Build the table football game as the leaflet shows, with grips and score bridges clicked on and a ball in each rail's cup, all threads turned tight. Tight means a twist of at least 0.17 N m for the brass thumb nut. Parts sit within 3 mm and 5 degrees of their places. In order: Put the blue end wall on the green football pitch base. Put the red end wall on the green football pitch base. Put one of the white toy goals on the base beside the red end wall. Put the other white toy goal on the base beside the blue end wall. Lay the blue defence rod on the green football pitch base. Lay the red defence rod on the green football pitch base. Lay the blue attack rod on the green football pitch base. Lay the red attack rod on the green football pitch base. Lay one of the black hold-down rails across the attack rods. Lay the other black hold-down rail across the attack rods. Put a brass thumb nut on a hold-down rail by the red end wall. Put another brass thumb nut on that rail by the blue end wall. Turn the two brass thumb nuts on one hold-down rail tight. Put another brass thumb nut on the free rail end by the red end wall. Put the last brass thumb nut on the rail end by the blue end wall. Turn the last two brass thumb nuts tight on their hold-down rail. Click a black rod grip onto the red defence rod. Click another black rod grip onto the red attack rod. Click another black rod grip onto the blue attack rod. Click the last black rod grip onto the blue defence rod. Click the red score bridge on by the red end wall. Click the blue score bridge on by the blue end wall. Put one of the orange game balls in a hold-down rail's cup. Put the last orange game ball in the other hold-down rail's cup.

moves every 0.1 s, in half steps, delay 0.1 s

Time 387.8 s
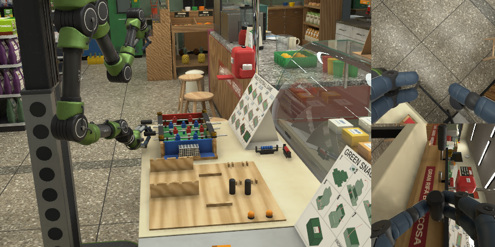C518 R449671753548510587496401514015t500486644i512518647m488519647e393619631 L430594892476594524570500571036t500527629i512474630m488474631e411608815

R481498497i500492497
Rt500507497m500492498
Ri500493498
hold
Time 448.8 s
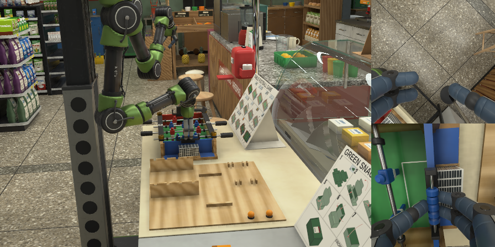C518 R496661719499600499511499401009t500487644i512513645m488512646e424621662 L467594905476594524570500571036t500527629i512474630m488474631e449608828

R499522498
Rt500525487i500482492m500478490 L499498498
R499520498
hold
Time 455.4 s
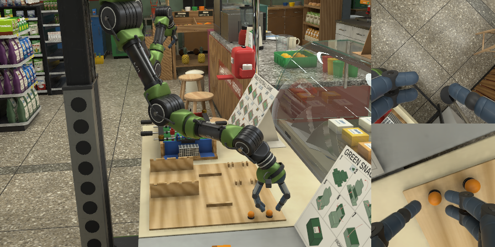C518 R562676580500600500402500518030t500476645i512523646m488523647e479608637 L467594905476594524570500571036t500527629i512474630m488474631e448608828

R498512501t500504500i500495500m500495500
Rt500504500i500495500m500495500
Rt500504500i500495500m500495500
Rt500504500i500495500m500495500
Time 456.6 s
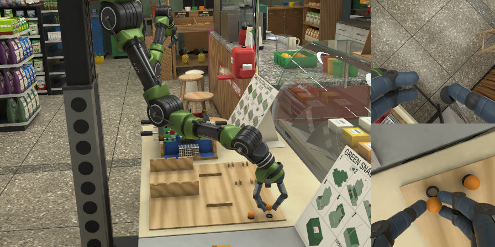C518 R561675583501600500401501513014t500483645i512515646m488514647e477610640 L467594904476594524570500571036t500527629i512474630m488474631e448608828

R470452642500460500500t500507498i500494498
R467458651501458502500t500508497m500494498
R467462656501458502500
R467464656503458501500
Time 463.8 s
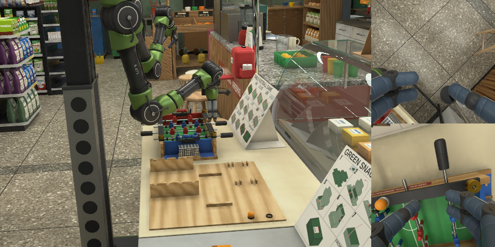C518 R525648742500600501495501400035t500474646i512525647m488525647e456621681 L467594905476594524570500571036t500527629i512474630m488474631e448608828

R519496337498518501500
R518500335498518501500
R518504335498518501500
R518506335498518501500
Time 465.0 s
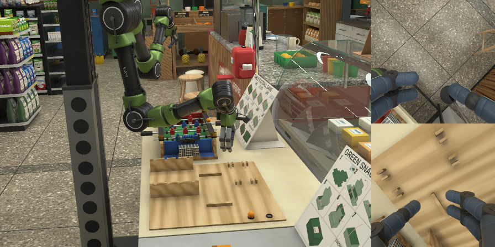C518 R536652655500600501463501407035t500474646i512525647m488525647e451622666 L467594905476594524570500571036t500527629i512474630m488474631e448608828

R518522335497518499500
R518524335497518499500
R519528337498518501500
R519530337498518501500
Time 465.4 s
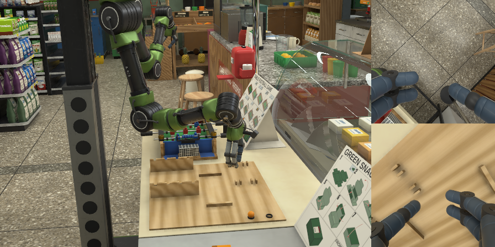C518 R540656627500600501452501412035t500474646i512525647m488525647e460620658 L467594905476594524570500571036t500527629i512474630m488474631e448608828

R520532339497518499500
R518534344497518499500
R516536351497518499500
R514536370497516499500
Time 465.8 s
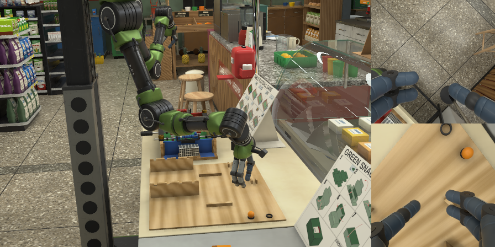C518 R544662599500600501442501418035t500474646i512525647m488525647e469614644 L467594905476594524570500571036t500527629i512474630m488474631e448608828

R512536392497514499500
R508534423497510499500
R506530447497508499500
R501520471
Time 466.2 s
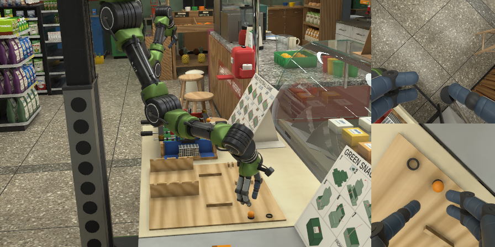C518 R546669581500600501436500423035t500474646i512525647m488525647e476606631 L467594904476594524570500571036t500527629i512474630m488474631e448608828

hold
R499502498500500500500
hold
hold
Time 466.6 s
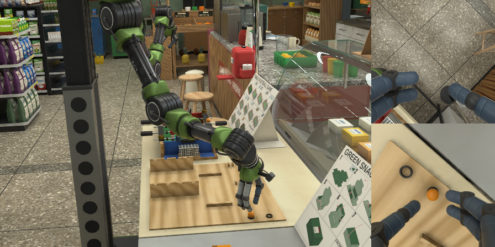C518 R547671578500600500435500424035t500474646i512525647m488525647e477604628 L467594904476594524570500571036t500527629i512474630m488474631e448608828

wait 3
R498498501
hold
hold
R499518503
R500536504t500505500i500495500m500495500
R500546504t500506500i500494500
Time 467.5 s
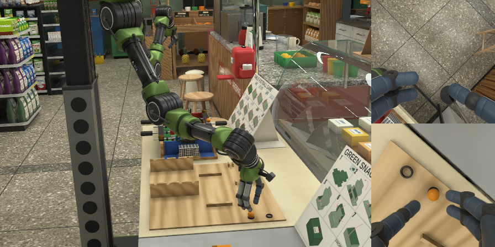C518 R547672579500600500435500424035t500474646i512525647m488525647e478604628 L467594904476594524570500571036t500527629i512474630m488474631e448608828

R499542503t500506500i500494500m500495500
R498526501t500506500i500494500m500495500
Rt500506500i500494500m500495500
Rt500506500i500494500m500495500
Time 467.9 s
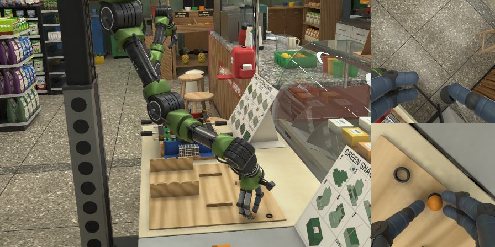C518 R547679579500600500435500424022t500481646i512519647m488520647e479603627 L467594904476594524570500571036t500527629i512474630m488474631e448608828

Rt500506500i500494500m500494500
Rt500501499i500499499
Rt500504498i500496498m500498499
Rt500508497i500494497m500496498
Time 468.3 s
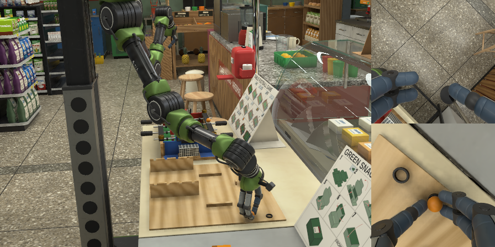C518 R547680579500600500435500424015t500484647i512516648m488516647e479603627 L467594904476594524570500571036t500527629i512474630m488474631e448608828

R498496501i500493498
R495480504t500508497m500495498
R493462514500498500500
R480450545500494500500
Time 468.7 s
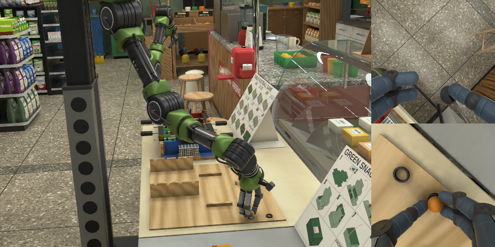C518 R547679579500600500435500424013t500485646i512516647m488516647e478603628 L467594904476594524570500571036t500527629i512474630m488474631e448608828

R467448580500490500500
R453452612500486500500i500492497m500494498
R443454631500484500500t500508497
R439458642500484500500t500509497i500491497m500493498
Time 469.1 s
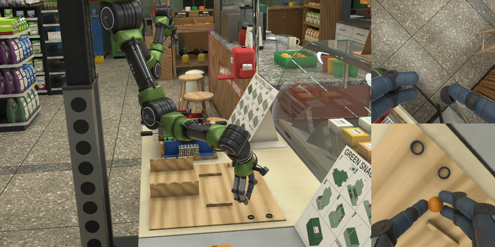C518 R542670591500600500439500421013t500486646i512516647m488516647e470612639 L467594904476594524570500571036t500527629i512474630m488474631e448608828

R438462644501484502500m500493497
R438466644503484501500
R438468644503484501500
R437470647503484501500
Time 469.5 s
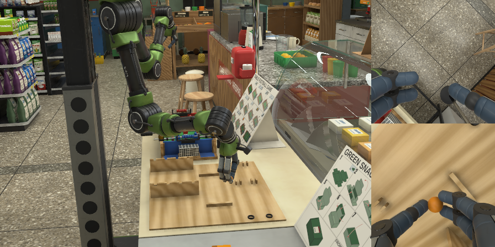C518 R531663616501600499448499415013t500486646i512516647m488515646e456620656 L467594905476594524570500571036t500527629i512474630m488474631e448608828

R437472647503484501500
R437474647503484501500
R436476645503484501500
R436478645502484499500
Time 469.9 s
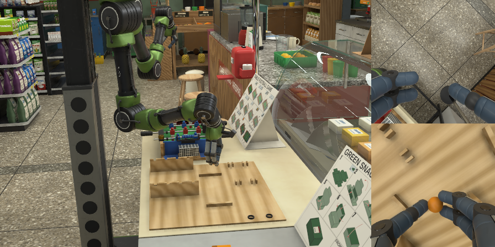C518 R520658643500600499456500410013t500486646i512516647m488515646e440623670 L467594905476594524570500571036t500527629i512474630m488474631e448608828

R436480645502484499500
R434482646502482499500
R434482646503482501500
R434484644503482501500
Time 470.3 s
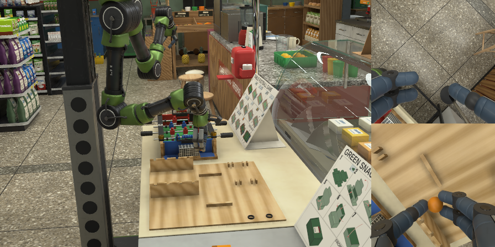C518 R509654669501600499466499406013t500486646i512516647m488515646e422621675 L467594905476594524570500571036t500527629i512474630m488474631e449608828

R436486643503484501500
R436488643503484501500
R434488646504484498500
R434490646504482498500
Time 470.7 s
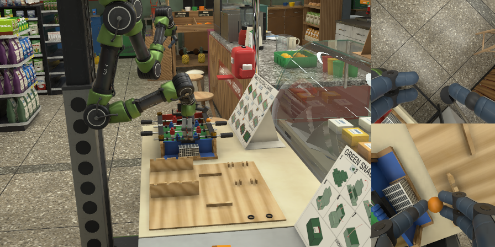C518 R497651695500600498476498403013t500486646i512516647m488515646e411618666 L467594905476594524570500571036t500527629i512474630m488474631e449608828

R433492647504482500500
R435494648503482501500
R433496649503482501500
R433500649503482501500
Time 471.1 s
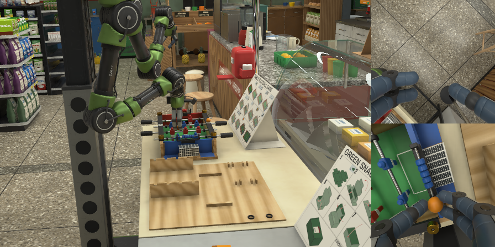C518 R486649720501600499486499401013t500486646i512516647m488515646e418619653 L467594905476594524570500571036t500527629i512474630m488474631e449608828

R433502647504482500500
R433506642504482500500
R436510634503482501500
R441514617503484501500
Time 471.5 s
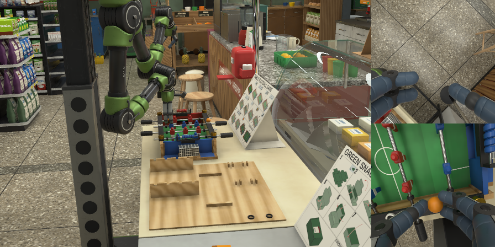C518 R474650746501600499497499400013t500486646i512516647m488515646e433622658 L467594905476594524570500571036t500527629i512474630m488474631e449608828

R451518598503488501500
R463522570503490501500
R476522550503492501500
R487516525
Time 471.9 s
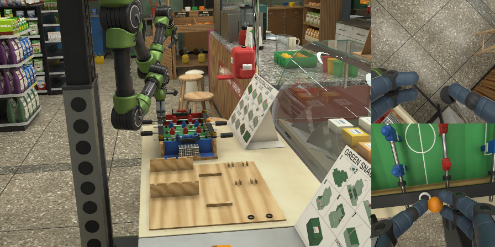C518 R465653765501600499506499400013t500486646i512516647m488515646e439623669 L467594905476594524570500571036t500527629i512474630m488474631e449608828

Rt500506498i500493498m500495499
hold
hold
hold
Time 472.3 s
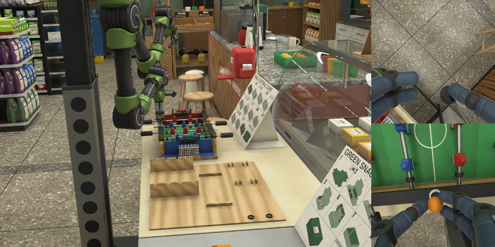C518 R463655768500600500508500400013t500485646i512516647m488516647e440623671 L467594905476594524570500571036t500527629i512474630m488474631e449608828

hold
hold
R497500497
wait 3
R499500498
R499502498
R501506497
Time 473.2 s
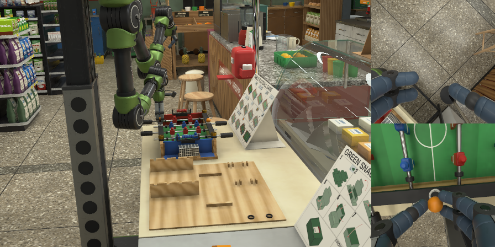C518 R463655768500600500508500400013t500485646i512516647m488516647e440623671 L467594905476594524570500571036t500527629i512474630m488474631e449608828

R500508496
R498510496
R498510496
R499510498500498500500
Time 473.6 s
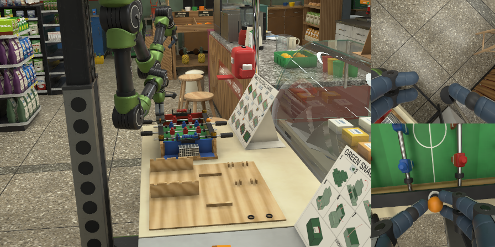C518 R463657768500600500508500400013t500485646i512516647m488516647e440623670 L467594905476594524570500571036t500527629i512474630m488474631e449608828

R499508498
R499508498
R499506498
R499506498
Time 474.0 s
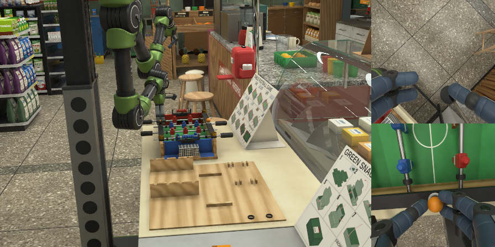C518 R464659768500600500509500400013t500485646i512516647m488516647e440623670 L467594905476594524570500571036t500527629i512474630m488474631e449608828

hold
hold
hold
R497500497t500505498i500495498m500496498
Rt500502499i500498499m500499499
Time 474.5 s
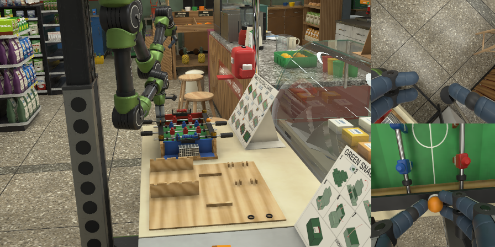C518 R464659768500600500509500400013t500485646i512516647m488516647e440623670 L467594905476594524570500571036t500527629i512474630m488474631e449608828

Rt500499500i500501500m500501500
Rt500498500i500502500m500502500
Rt500497500i500503500m500503500
Rt500496500i500504500m500505500
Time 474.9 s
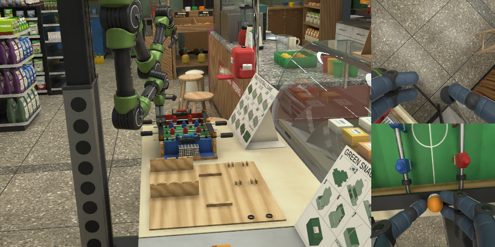C518 R463659768500600500509500400017t500483646i512517647m488517647e440623670 L467594905476594524570500571036t500527629i512474630m488474631e449608828

Rt500492500i500507500m500507500
Rm500505500
hold
Ri500501500
